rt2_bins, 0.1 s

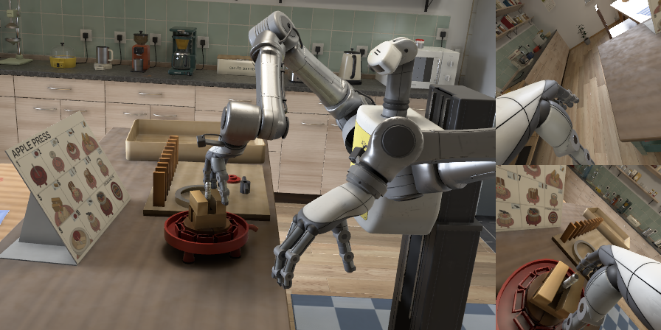R 502 96 151, -1 0 -100, 29 -96 0, 90, tips 10 -2 134, 25 103 135, 6 104 136, -11 104 131. L 343 577 211, 0 0 -100, -94 -34 0, 104, tips 9 10 133, 25 -112 135, 6 -113 135, -11 -113 131. Camera 507 1340 625, -6 -95 -31, -100 4 6

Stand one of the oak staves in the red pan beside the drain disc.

0 128 128 130 128 128 128 37 128 129 128 128 128 128 128 128 128 128 128 128 128 128 128 128 128 128 0 128 128 128 128 128 128 128 128 128 128 128 128
